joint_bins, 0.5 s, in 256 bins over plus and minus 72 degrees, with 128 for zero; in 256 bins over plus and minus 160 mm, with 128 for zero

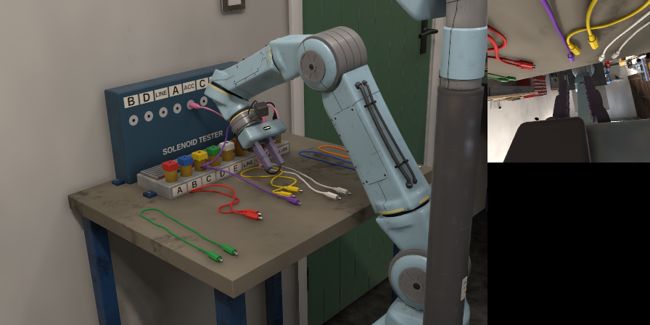R joints -10 24 -14 92 -49 141 -55, 433 10 75, -69 7 -72, -9 -100 0, 21. Torso joints 296. Camera -374 836 504, 69 -64 -34, -70 -72 -5

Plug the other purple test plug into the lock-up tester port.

127 128 128 131 129 126 130 65 128
